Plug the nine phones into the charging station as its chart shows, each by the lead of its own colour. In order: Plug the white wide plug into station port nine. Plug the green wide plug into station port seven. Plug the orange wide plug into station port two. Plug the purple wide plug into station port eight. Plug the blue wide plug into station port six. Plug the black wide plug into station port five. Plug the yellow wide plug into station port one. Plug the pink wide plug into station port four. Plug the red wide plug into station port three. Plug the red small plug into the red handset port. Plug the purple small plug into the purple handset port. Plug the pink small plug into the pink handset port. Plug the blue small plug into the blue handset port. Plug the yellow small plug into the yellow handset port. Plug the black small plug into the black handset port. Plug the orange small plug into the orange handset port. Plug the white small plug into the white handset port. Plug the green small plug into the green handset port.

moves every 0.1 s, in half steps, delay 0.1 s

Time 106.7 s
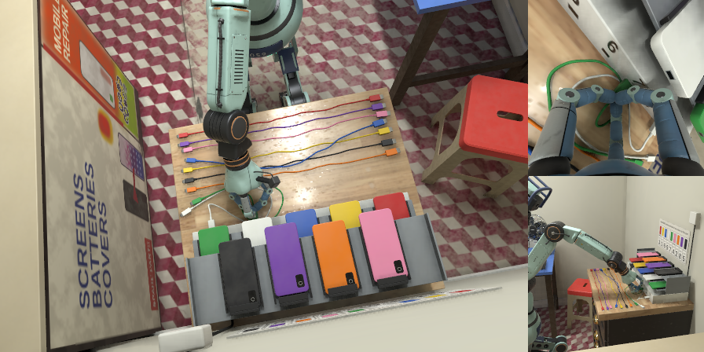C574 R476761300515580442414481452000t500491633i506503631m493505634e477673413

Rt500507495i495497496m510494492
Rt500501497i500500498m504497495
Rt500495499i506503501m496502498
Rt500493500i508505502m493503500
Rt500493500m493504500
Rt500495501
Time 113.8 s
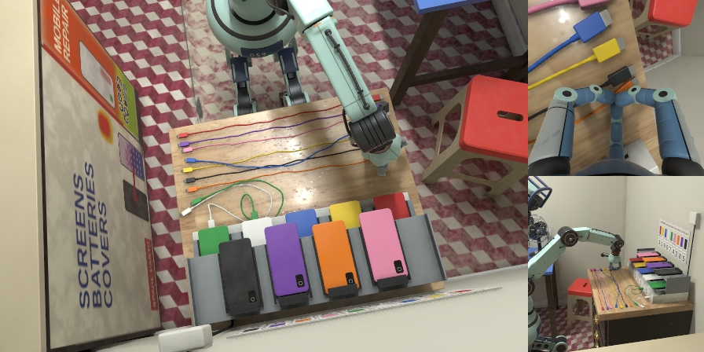C574 R560766334529595511574485435002t500490631i506503628m492505631e504687403

R504482501i496498499
R512466504t500504498i497498499m506495496
R519452504i498499500m505496497
R521448505
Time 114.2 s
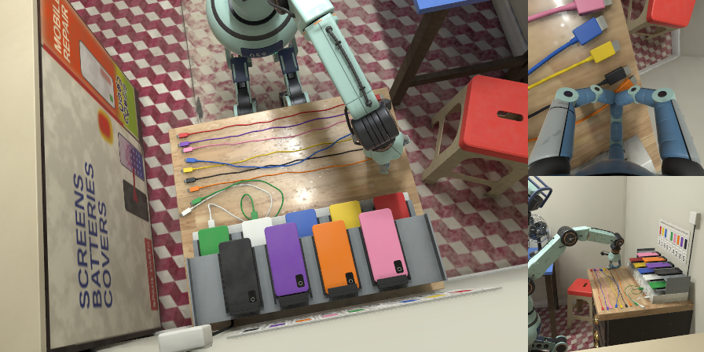C574 R562760335529595511574484435001t500491631i506503629m493505632e504686404

R521454505t500504498i497499499
R512472504
hold
R500500500
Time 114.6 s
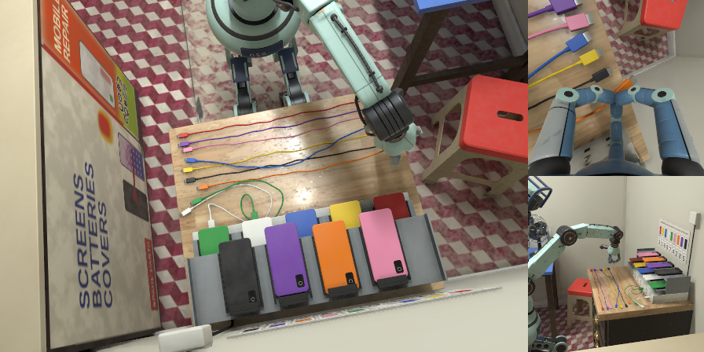C574 R565752336529595511574484435001t500491632i506503630m493505632e505685405

hold
hold
R488498496500514497500
R476494495501528496500
R469492495501534496500
